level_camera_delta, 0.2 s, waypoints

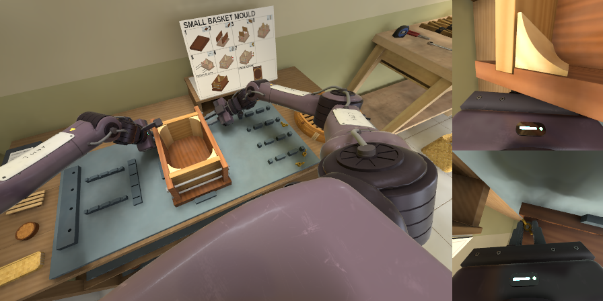R -92 569 537, -86 49 -14, 34 33 -88, 19. L -301 569 446, 4 84 55, 35 50 -79, 16. Base. Head -35 56. Camera 638, 0 83 56, 100 0 0

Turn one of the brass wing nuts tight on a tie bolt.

R503499503546472514527 L500501500500500500484 B500500500 E501500
